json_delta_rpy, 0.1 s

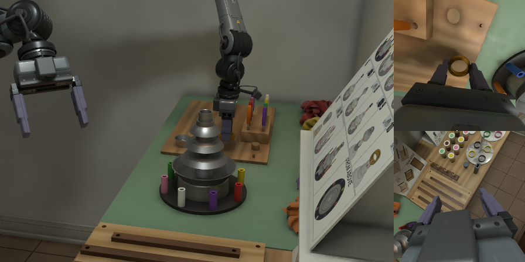R 371 -335 1197, 56 -32 -77, -50 -87 0, 94. L 347 397 912, 0 0 -100, 40 -92 0, 50. Camera 1033 -952 1561, -47 79 -39, 86 52 2

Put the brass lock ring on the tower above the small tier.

{"right": {"position": {"x": 0.0, "y": 0.1, "z": 0.0}}, "left": {"position": {"x": 3.8, "y": -15.5, "z": 18.2}, "rotation": {"roll": 0.1, "pitch": -0.1, "yaw": 6.9}, "grip": 0.42}}
